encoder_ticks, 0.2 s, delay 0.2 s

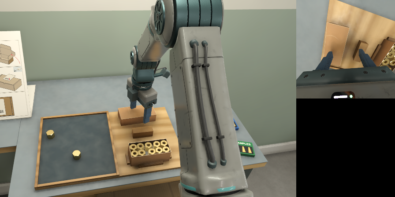R joints 3 44 0 95 0 41 68, 607 -24 871, 0 0 -100, -94 -34 0, 72. Torso joints 534. Base. Camera -36 171 1509, 72 -25 -65, -25 -96 9
2078,2544,2050,3132,2045,2516,2817,72,534,0,0,2048

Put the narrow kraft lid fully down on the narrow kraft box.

2043,2587,2001,3048,2093,2557,2967,72,534,0,0,2048
